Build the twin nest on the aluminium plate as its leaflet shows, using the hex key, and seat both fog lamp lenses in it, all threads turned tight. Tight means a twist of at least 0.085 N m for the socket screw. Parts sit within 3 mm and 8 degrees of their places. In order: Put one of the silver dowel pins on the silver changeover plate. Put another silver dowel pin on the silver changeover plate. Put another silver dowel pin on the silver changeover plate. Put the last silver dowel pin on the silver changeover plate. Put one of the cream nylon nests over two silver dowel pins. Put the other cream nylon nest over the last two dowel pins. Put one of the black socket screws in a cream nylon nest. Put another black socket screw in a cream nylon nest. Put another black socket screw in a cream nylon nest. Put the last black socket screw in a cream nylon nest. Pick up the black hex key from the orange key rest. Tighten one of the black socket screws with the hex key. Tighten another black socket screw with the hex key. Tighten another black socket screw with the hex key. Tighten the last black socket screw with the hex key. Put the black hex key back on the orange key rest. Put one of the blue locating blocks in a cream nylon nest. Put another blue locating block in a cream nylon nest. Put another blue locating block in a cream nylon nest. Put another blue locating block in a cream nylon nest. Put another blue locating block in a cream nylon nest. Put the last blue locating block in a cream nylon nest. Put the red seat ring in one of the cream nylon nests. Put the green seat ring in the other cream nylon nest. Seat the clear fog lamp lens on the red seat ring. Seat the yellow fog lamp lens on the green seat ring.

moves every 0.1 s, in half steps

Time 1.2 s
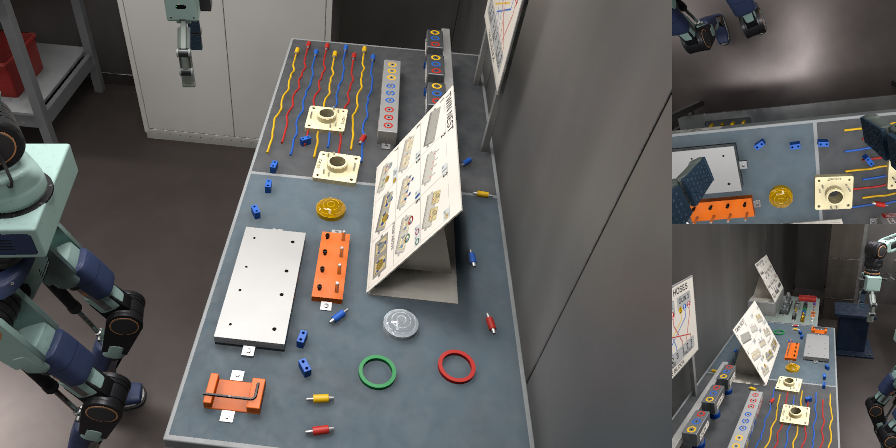C544 R435667534500600501493499600138e363585485

hold
R500494500
R500480500e500482500
R500464500e500464500
R500452500e500456500
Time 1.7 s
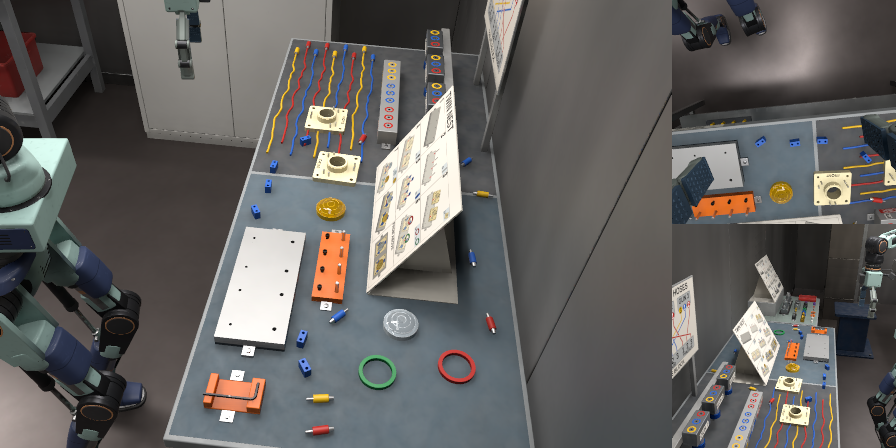C544 R435662534500600501493499600138e363581485

R500450500e500458500
R500454500e500460500
R500466500e502460501
R500484500e502468501
hold
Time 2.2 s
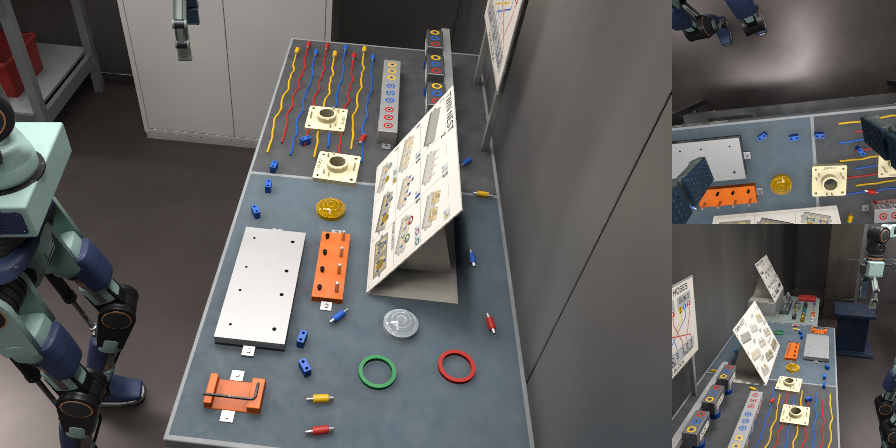C544 R435653534500600501493499600138e363570485

hold
hold
hold
R500498500
B506501496
B520504487
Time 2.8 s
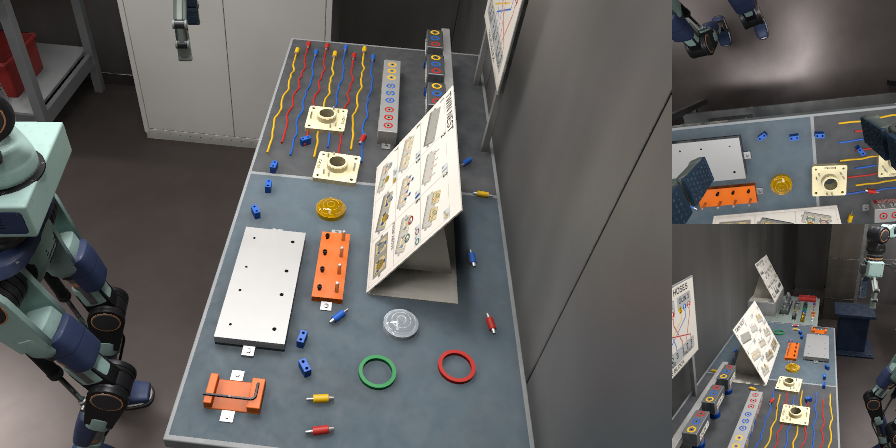C544 R436653533501600501493499600138e364570485

B535507477
B547510469
B553511466
B553510466
B546509470
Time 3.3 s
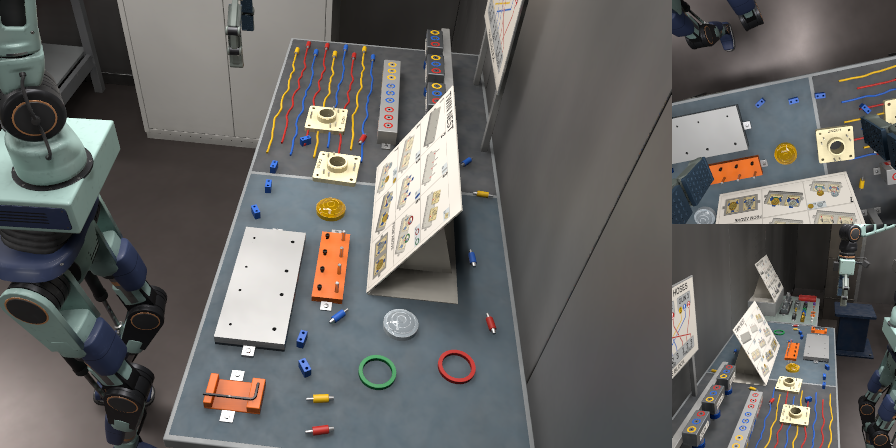C544 R466653529500600501504499600138e388570489

B534507478
B518504488
hold
hold
hold
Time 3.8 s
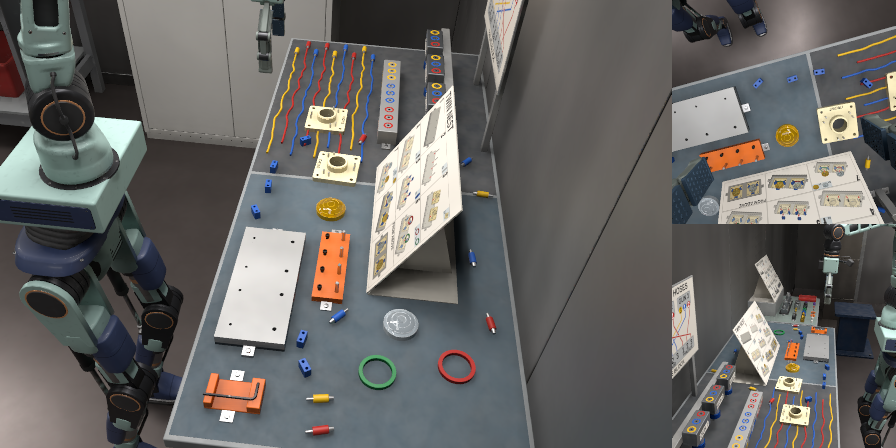C544 R477653526500600501509499600138e398570489

hold
hold
hold
hold
R506496489
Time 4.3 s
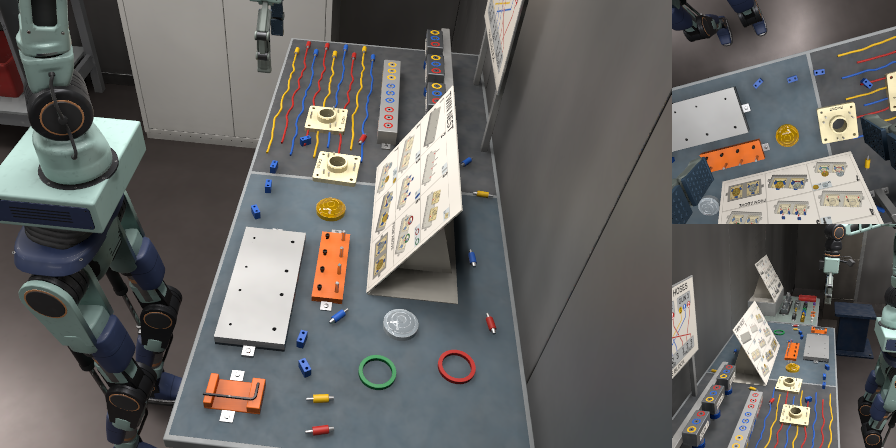C544 R477653526500600501508499600138e398570489

R513496477
R523516454
R531544435500500500460
R539564421500500500460
R543576414500500500460
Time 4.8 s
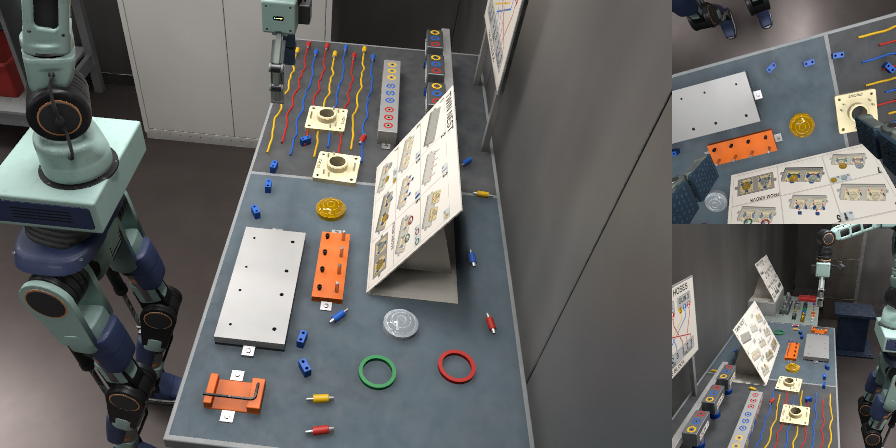C544 R485662510500600501508499600126e402571489

R543580414500500500460
R541582418498500499460
R540584419498500499460
R540584419498500499460
R542584420498502499460
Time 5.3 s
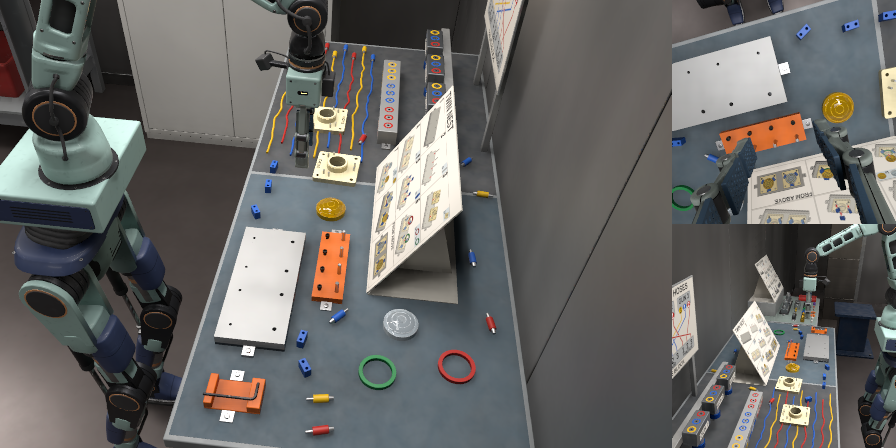C544 R497685488499600501508500600054e417575488

R542586420499502497463
R541588422499500497500
R539590421
R538590423
R538588427
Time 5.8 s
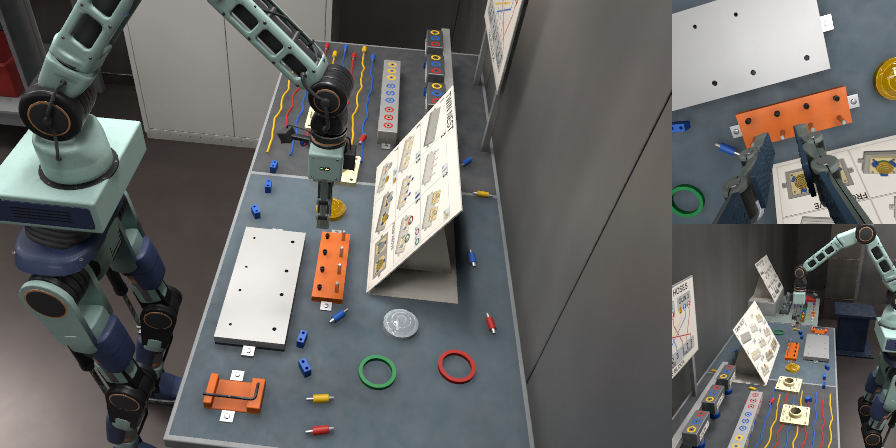C544 R507709467500600501509500600025e437586482

R535588432498500499500
R532586438
R525574450
R519560465
R512542482
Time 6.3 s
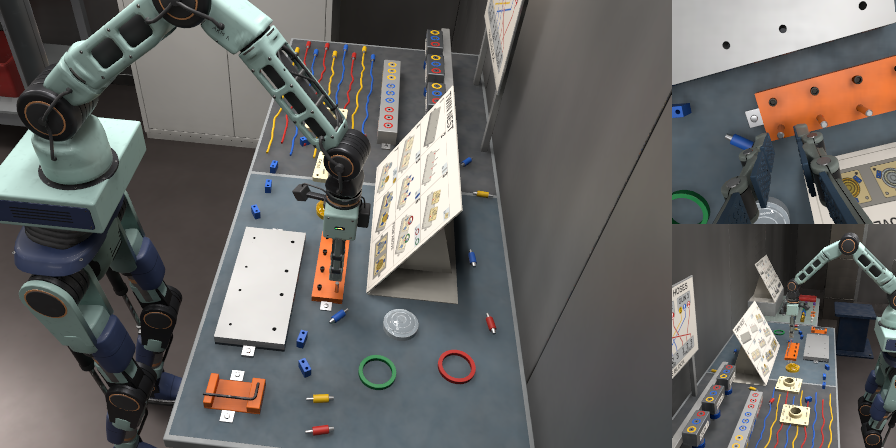C544 R515729453499600500509500600025e453600474

R507528492
R501516498
hold
R500500500
hold
R500502500
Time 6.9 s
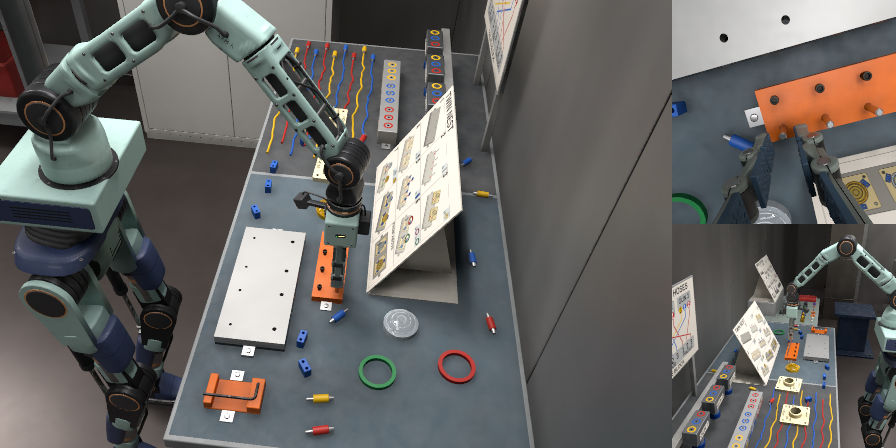C544 R515732452500600500509500600025e454602473

R500512500
R501524498
R501526498
R500520500
R500512500
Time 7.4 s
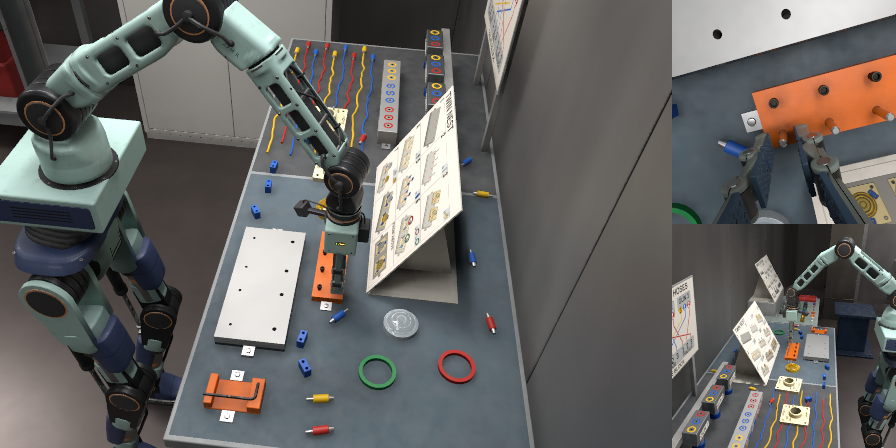C544 R515737452500600500509500600025e456605472

hold
hold
R500498500500500500476
hold
hold
hold
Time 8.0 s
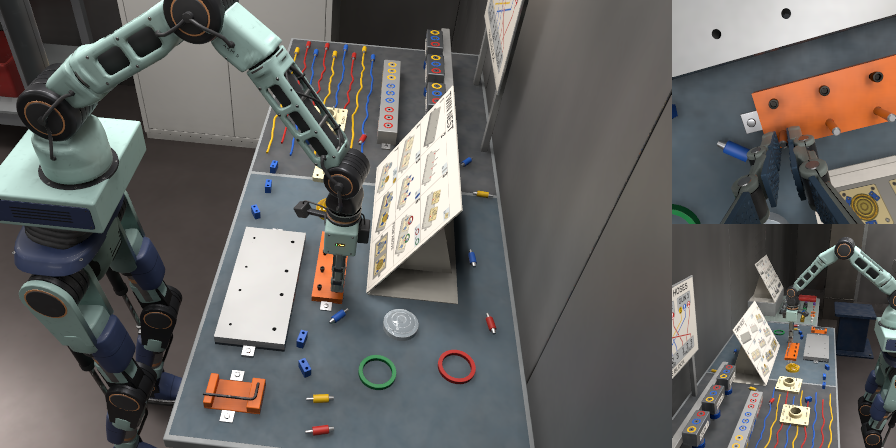C544 R515738452500600500509500600008e457606472

hold
hold
hold
hold
R500484500
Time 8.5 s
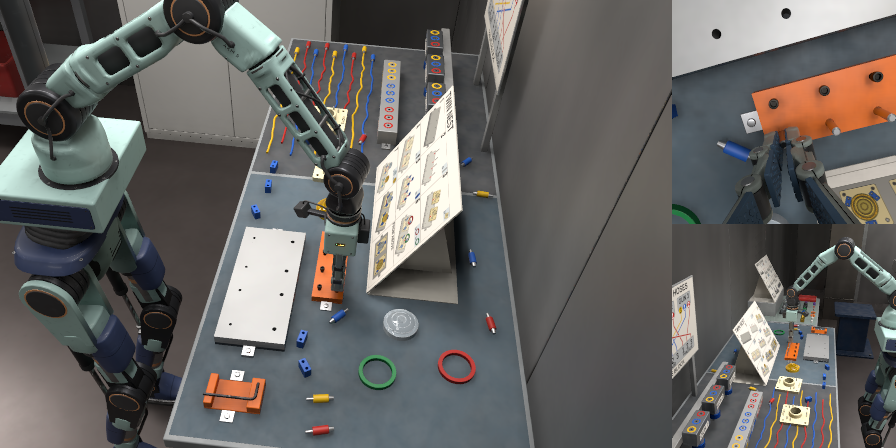C544 R515738452500600500509500600007e457606472

R497466496
R484448487
R465440472
R438450447
R416470429
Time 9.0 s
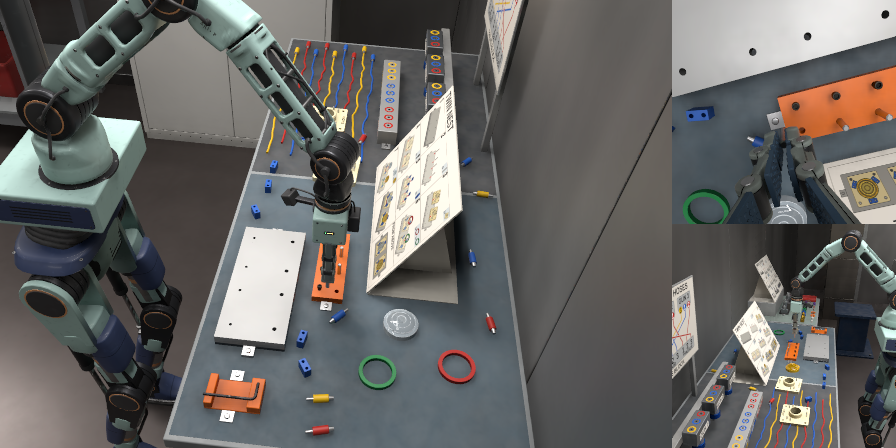C544 R508725446500600499509501600007e448596470

R411492421
R414508425
R429520438
R445524451
R465524472
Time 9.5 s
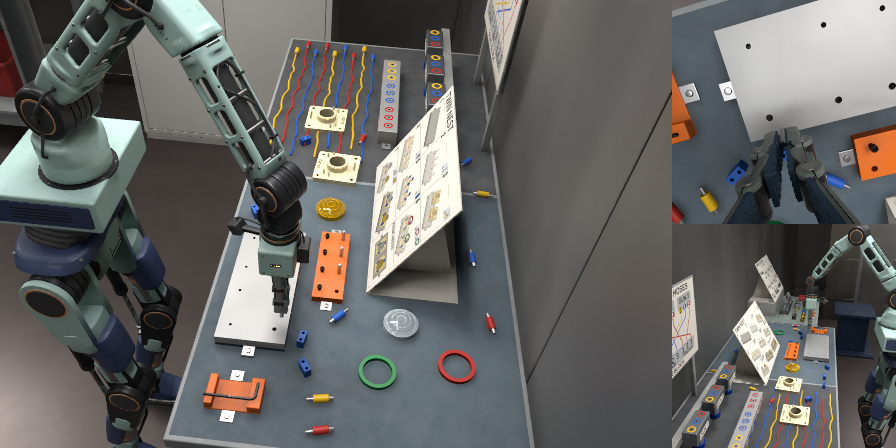C544 R487727427500600500509500600007e439591459

R483522486
R494514494
hold
hold
hold
R503502499
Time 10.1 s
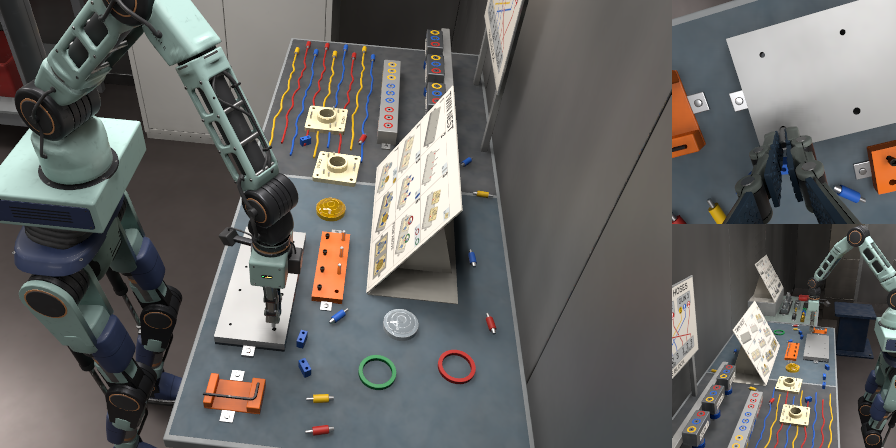C544 R485730425500600499509501600007e440592458

hold
R501506498
R500508500
R500510500
R500512500
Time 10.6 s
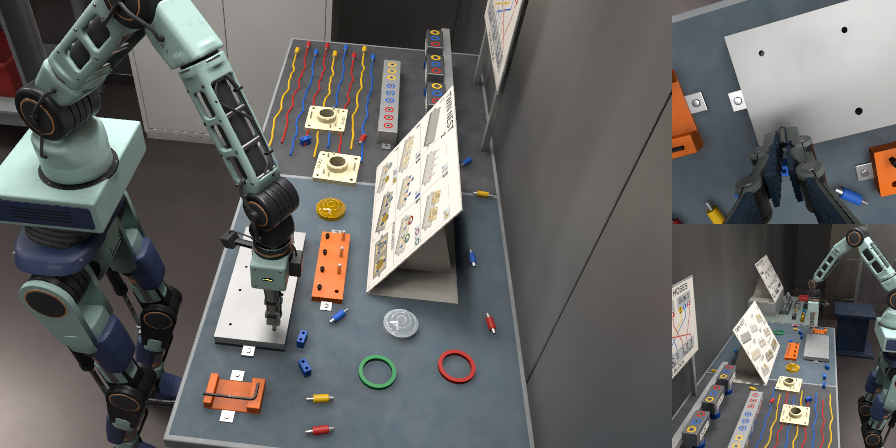C544 R485732425500600500509500600007e441594457

R500514500
R500514500
R500514500
R500514500
R500512500
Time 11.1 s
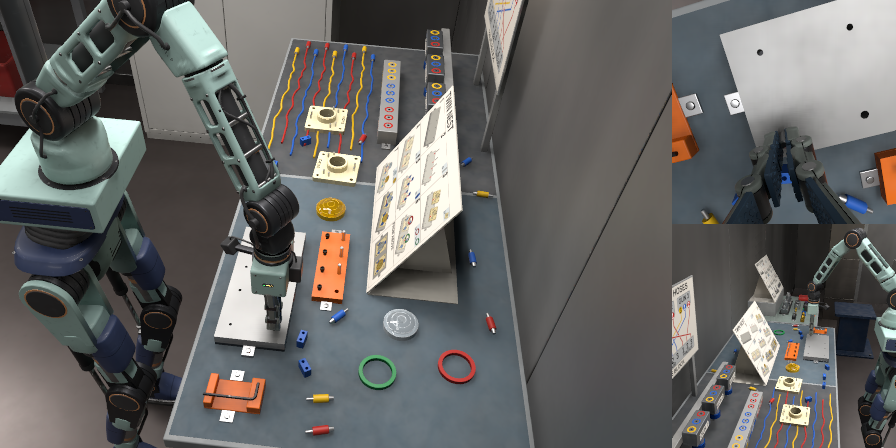C544 R485736425500600499509501600007e443596456

R500508500
hold
hold
R500502500500500500515
hold
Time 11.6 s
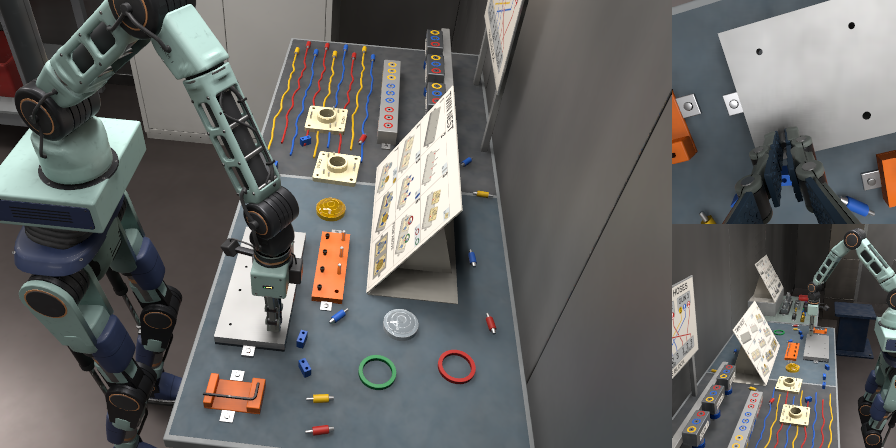C544 R485737425500600499509501600008e443596456

hold
hold
hold
hold
R500492500
R500478500
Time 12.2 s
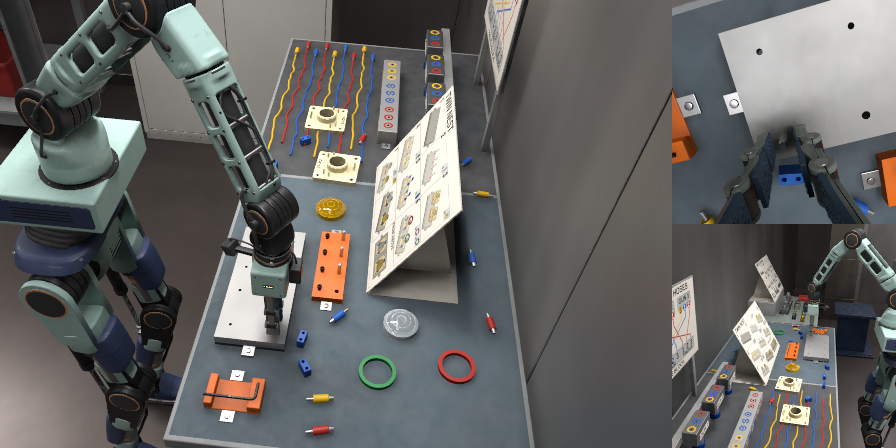C544 R485736425500600499509501600022e443596456

R507464508
R520454525
R539456549500500500503
R561468572e514494553
R572484588
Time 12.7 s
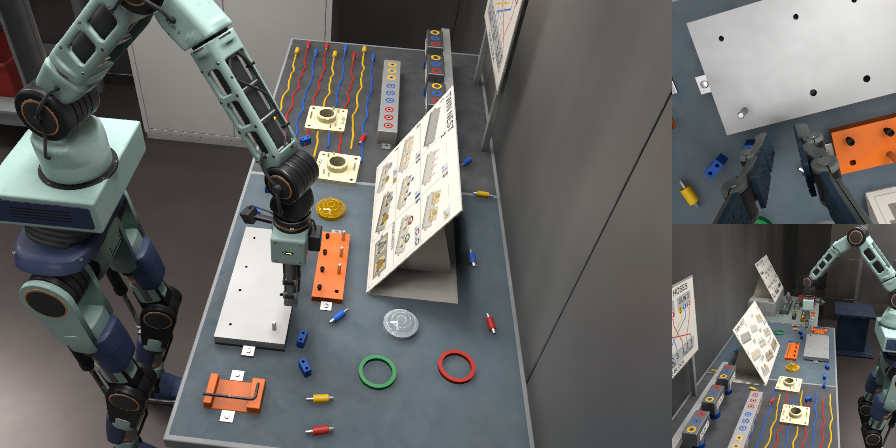C544 R495726438500600499509500600025e442592465

R575496592
R572504588
R568510583
R560516574
R548520558
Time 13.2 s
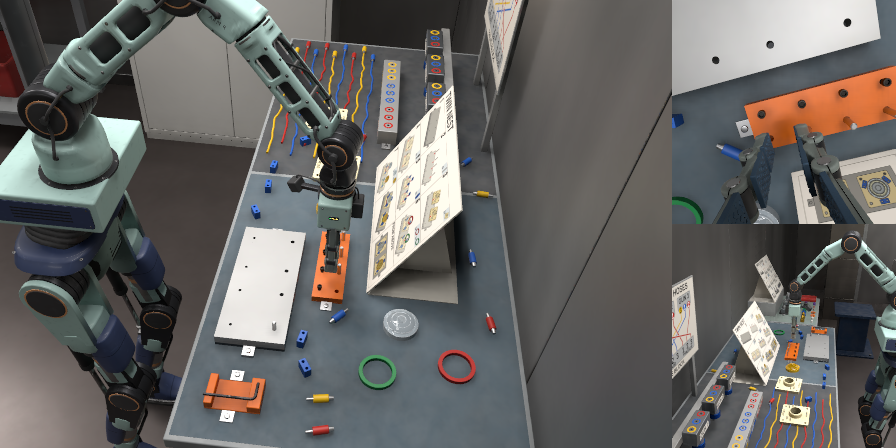C544 R513728460500600499509501600025e451598477

R533522539501502498500
R518522521
R509516509
R503506504
hold
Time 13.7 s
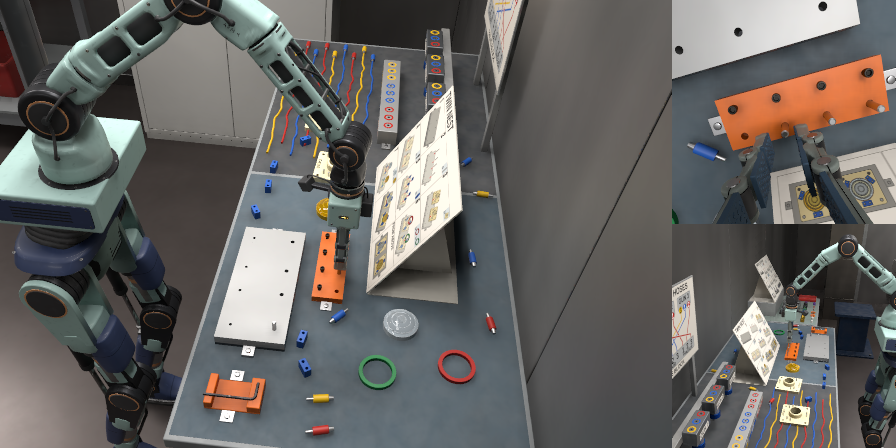C544 R516732464500600500510500600025e455602480

hold
hold
R499514502
R498526504
R498528504
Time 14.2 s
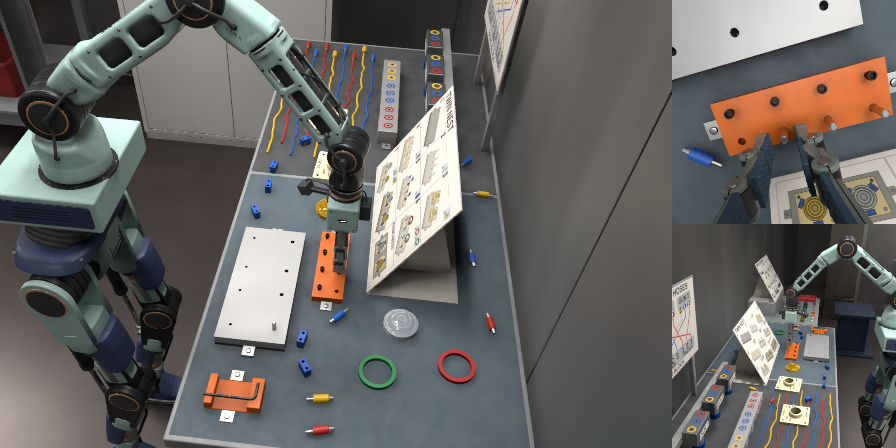C544 R516735465500600500510500600025e456603479

R499522502
R500512500
hold
hold
R500500500500500500475
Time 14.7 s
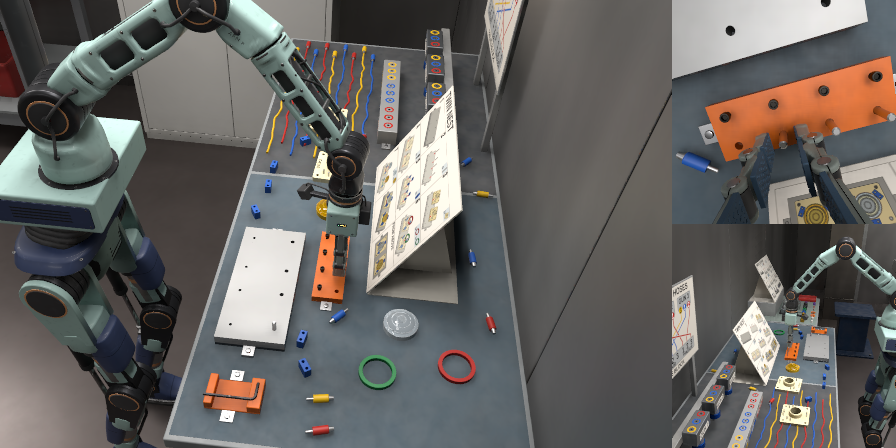C544 R516737465500600500510500600025e457605479

hold
hold
hold
hold
hold
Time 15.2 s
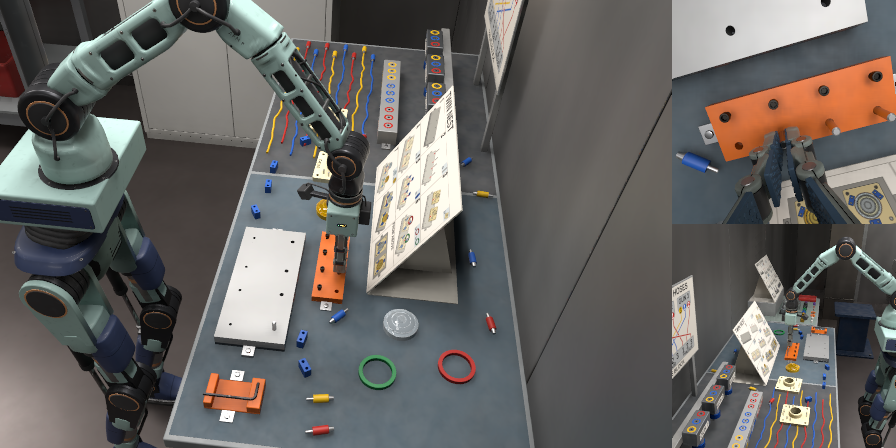C544 R516737465500600500510500600007e457605479

hold
hold
R500488500
R496472498
R484456491
R468446480
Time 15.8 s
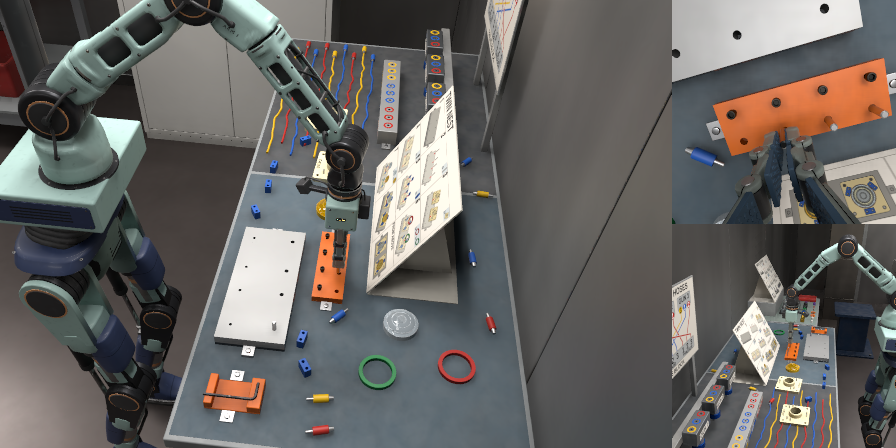C544 R515732464501600500510500600007e454601479

R441456463
R419470448
R410488444
R416500449
R432512458
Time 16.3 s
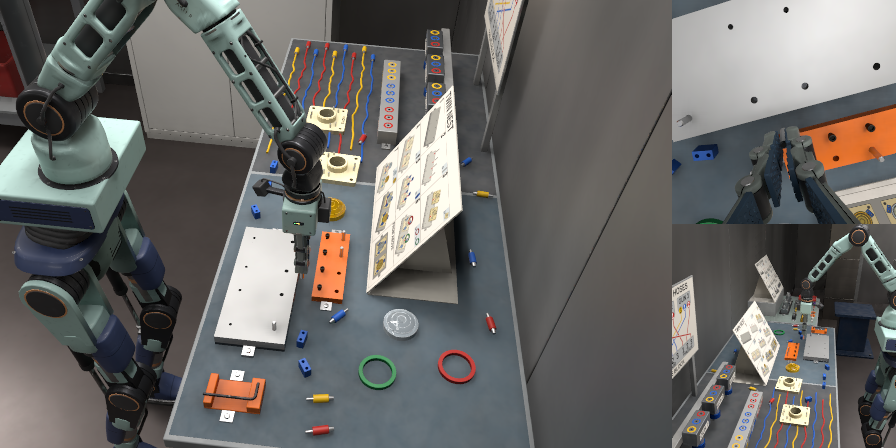C544 R495726451501600500510500600007e441589473

R449520467
R469522481
R486520492
R494512499
hold
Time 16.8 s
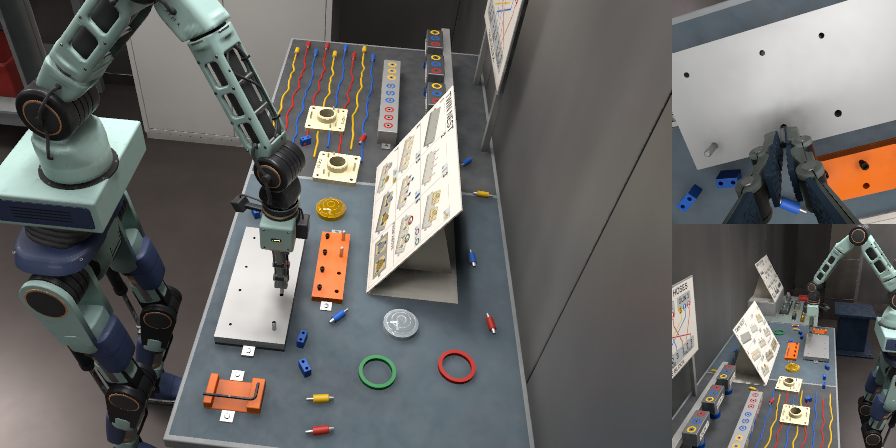C544 R487730447500600500510500600007e441590469

hold
hold
R502500501
R502502501
R502506501
R500508500
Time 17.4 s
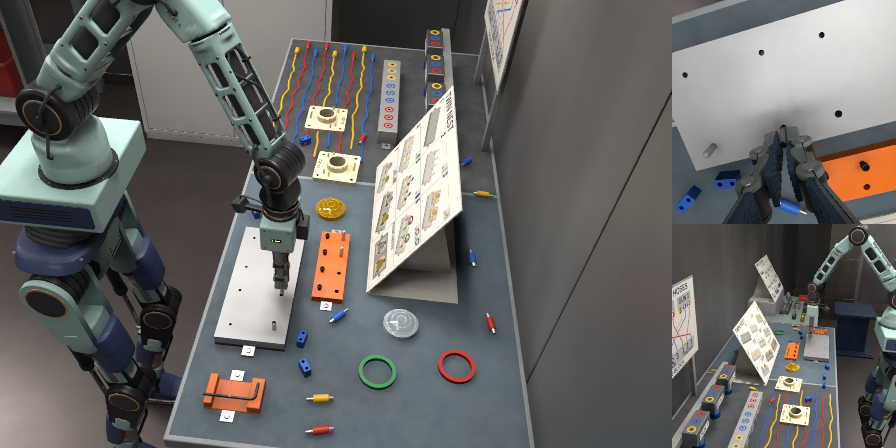C544 R487731447500600500510500600007e441590469

R500512500
R500514500
R500514500
R500514500
R500514500
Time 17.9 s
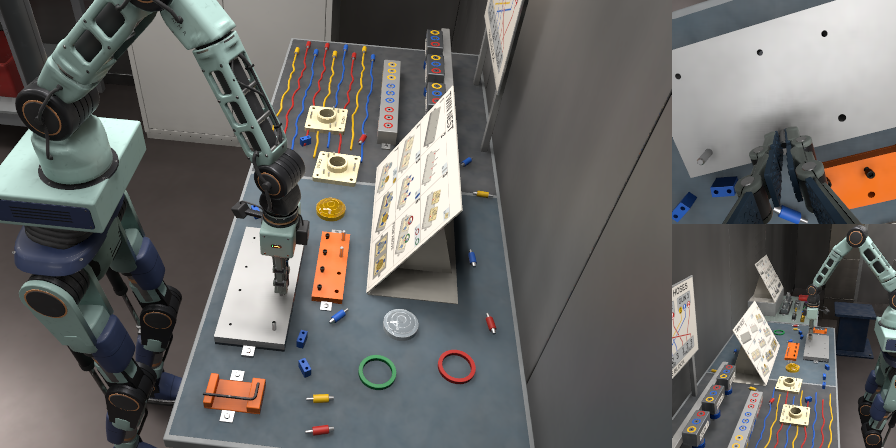C544 R487735447500600500510500600007e443592468

R500514500
R501510498
R501508498
hold
hold
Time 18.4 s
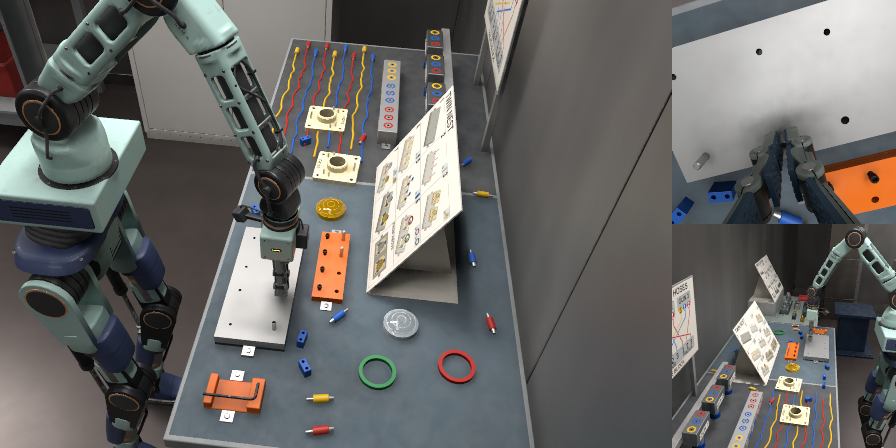C544 R487737446500600500510500600007e445593467

R500502500500500500515
hold
hold
hold
R500490500
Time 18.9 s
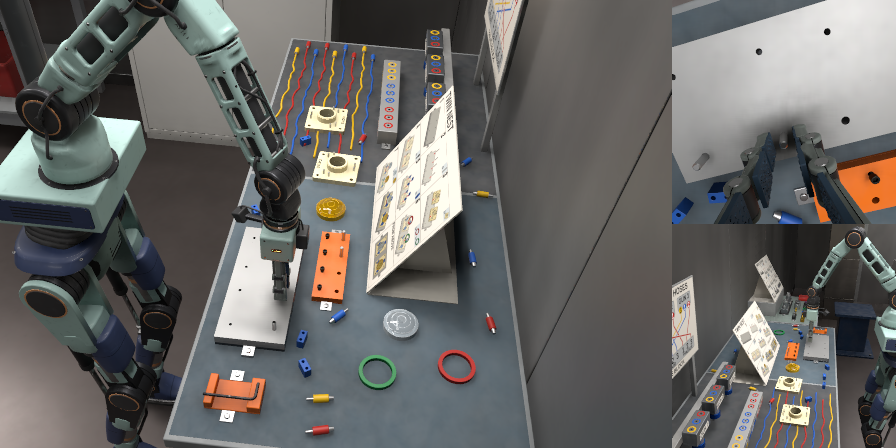C544 R487737446500600500510500600022e445593467

R502476501
R512460511
R529450530
R553456552500500500503
R576474574
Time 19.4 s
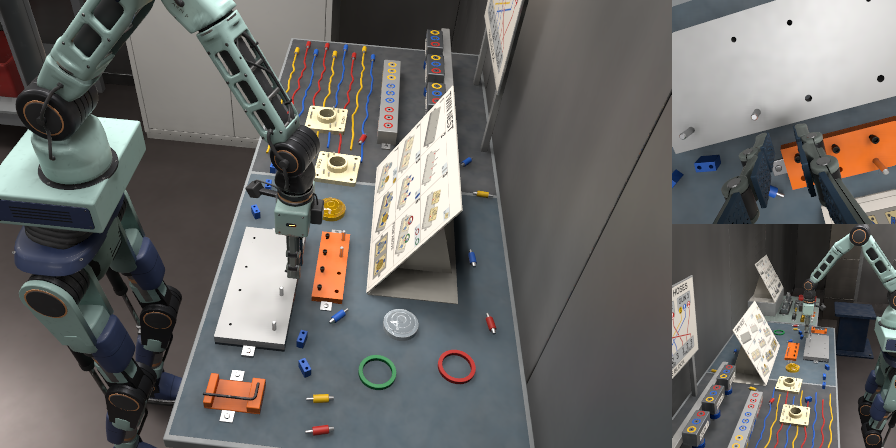C544 R495726455500600500510500599025e441589473

R587492582
R588506585
R576514574
R561520559
R543524542
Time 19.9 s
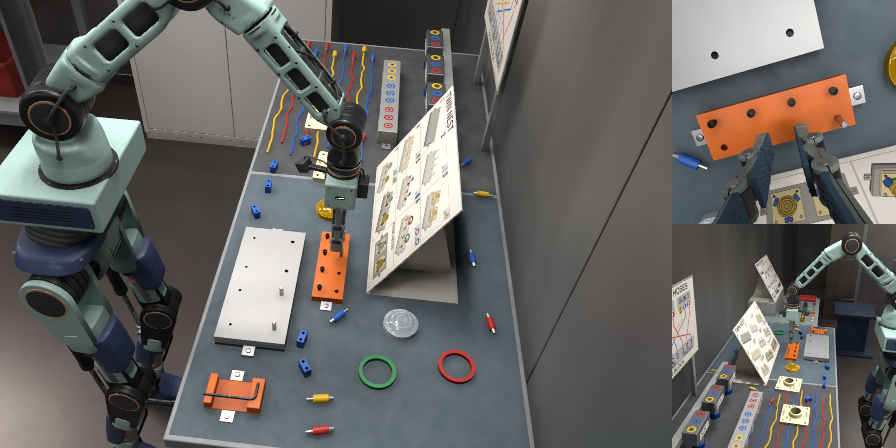C544 R515729475499600500510500600025e452598484

R523524524
R510518510
hold
hold
hold
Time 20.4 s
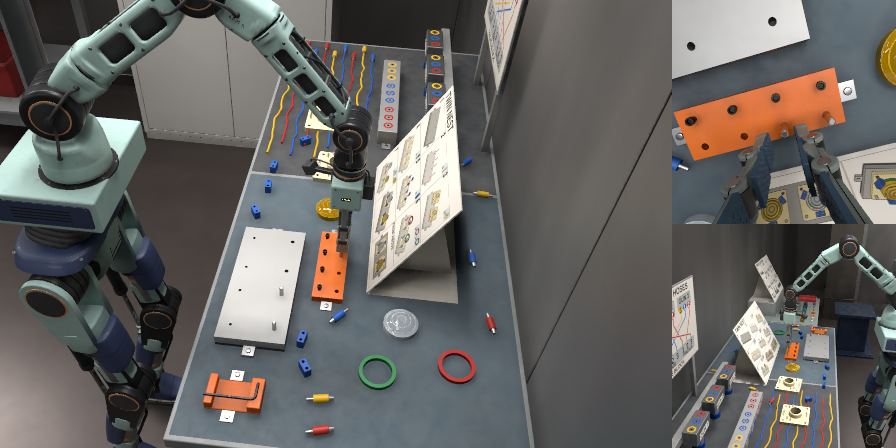C544 R518732477500600500510500600025e455602485

hold
hold
R499512502
R498526504
R499530502
R500524500
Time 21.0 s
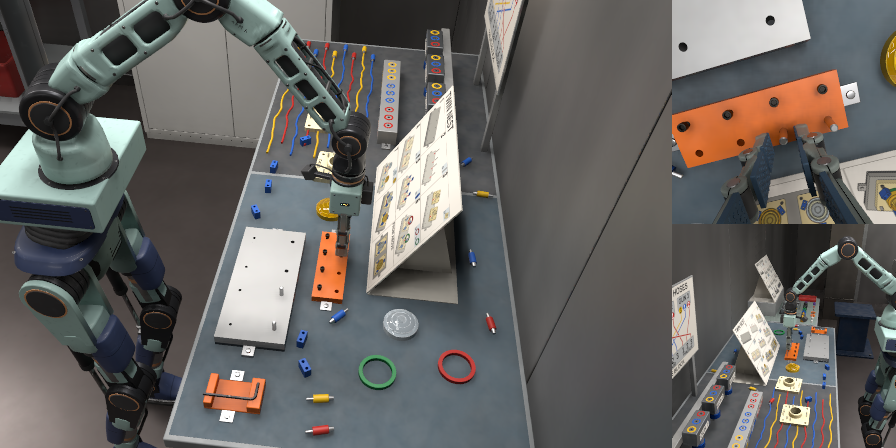C544 R517736477500600500510500600025e456604485

hold
hold
R500500500
R500502500500498500475
hold
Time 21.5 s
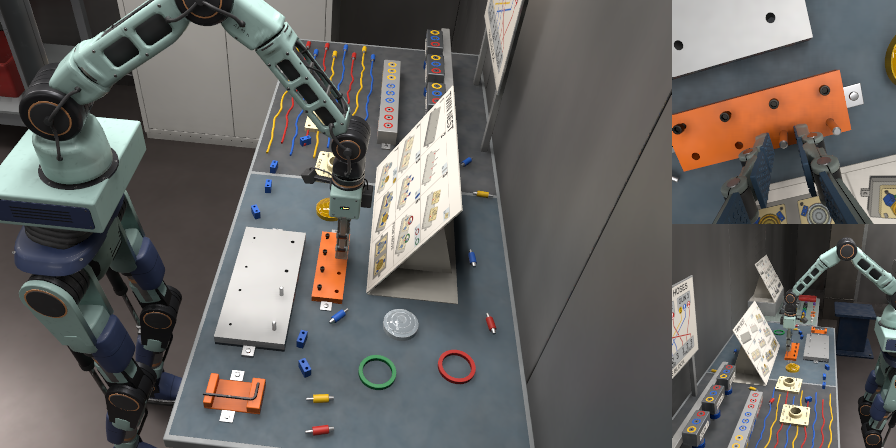C544 R517738477500600500509500600023e457605485

R500500500
hold
hold
hold
hold
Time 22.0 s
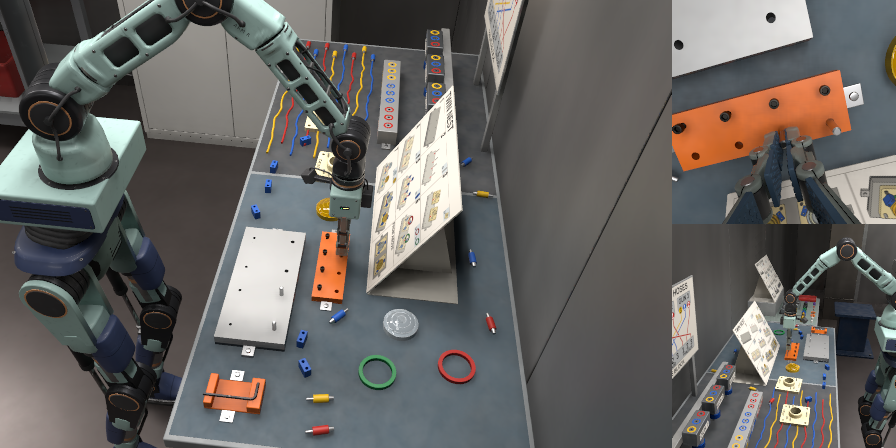C544 R517738477500600500509500600007e457605485

hold
R500486500e494494511
R498470499e487484511
R490452497e476470503
R477444487e464458494
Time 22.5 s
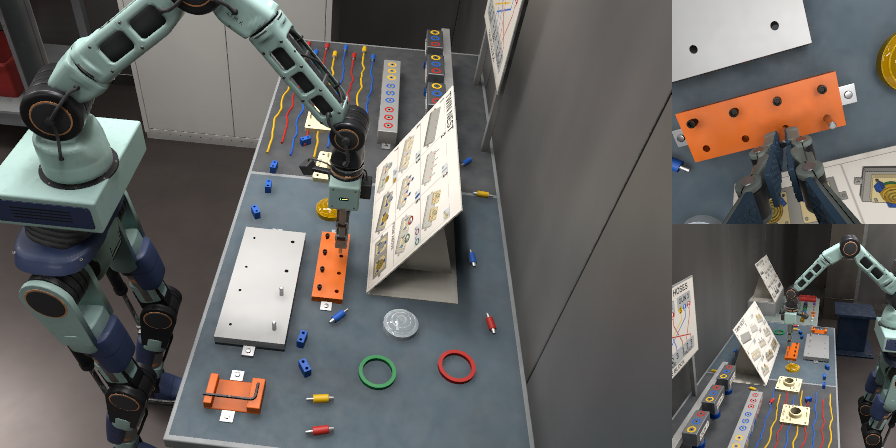C544 R516730476501600500509500600007e454601486

R447452473
R421470461
R411492455
R416508458
R431518464
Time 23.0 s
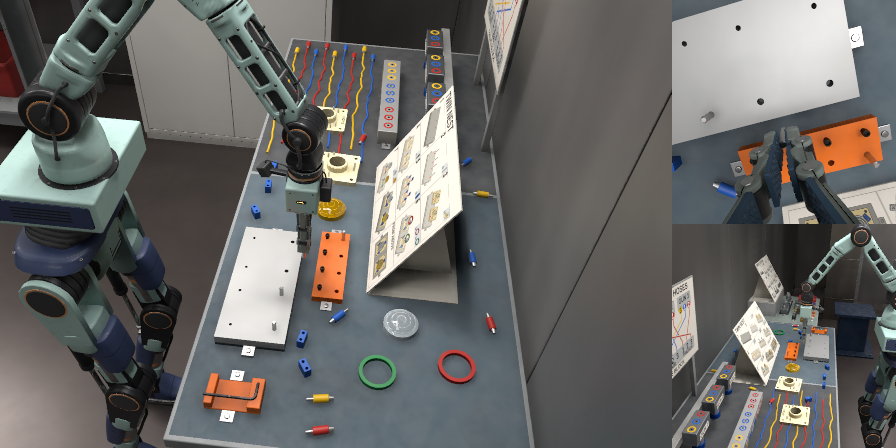C544 R495726466501600500509500600007e442589481

R447520473
R464520482
R482516492
R492510498
hold
